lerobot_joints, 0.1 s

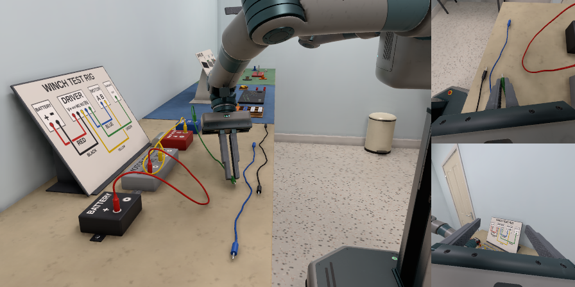R joints 69 58 -51 140 39 -46 -111, 592 -117 1266, 74 66 -7, 63 -73 -25, 128. L joints 91 34 -121 100 85 -94 -1, 533 341 832, -22 53 -82, 93 38 0, 10. Torso joints 714. Camera 410 1128 1187, 20 -93 -32, -98 -21 0
{"right_j1.pos": 68.7, "right_j2.pos": 57.8, "right_j3.pos": -50.9, "right_j4.pos": 140.2, "right_j5.pos": 38.6, "right_j6.pos": -45.7, "right_j7.pos": -111.4, "right_grip.pos": 100, "left_j1.pos": 91.3, "left_j2.pos": 34.3, "left_j3.pos": -121.4, "left_j4.pos": 100.0, "left_j5.pos": 84.6, "left_j6.pos": -94.2, "left_j7.pos": -1.0, "left_grip.pos": 8, "t1.pos": 713.6}

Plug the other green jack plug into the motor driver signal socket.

{"right_j1.pos": 68.5, "right_j2.pos": 57.9, "right_j3.pos": -50.9, "right_j4.pos": 140.3, "right_j5.pos": 38.4, "right_j6.pos": -45.6, "right_j7.pos": -111.3, "right_grip.pos": 100, "left_j1.pos": 96.8, "left_j2.pos": 35.4, "left_j3.pos": -121.1, "left_j4.pos": 106.7, "left_j5.pos": 83.2, "left_j6.pos": -97.2, "left_j7.pos": -3.0, "left_grip.pos": 0, "t1.pos": 715.0}
